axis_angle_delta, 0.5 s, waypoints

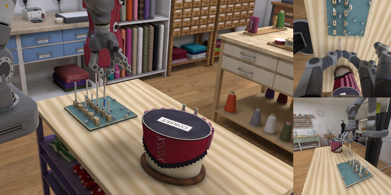R 552 137 1031, 6 0 -100, 99 -11 6, 0, tips 0 -13 175, 30 95 176, 0 7 177, -30 95 176. Base. Camera -201 -898 1520, 63 65 -42, 73 -68 4

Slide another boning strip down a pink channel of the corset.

position: 5.0 -16.7 7.2; rotation: 0.18 0.77 -0.62 1.8; gripper: 0.1; thumb: 0.0 2.0 -1.0; index: 0.0 0.1 -0.1; middle: 0.0 -3.3 -2.1; ring: 0.0 0.0 0.0
base: 0.0 0.0 0.0
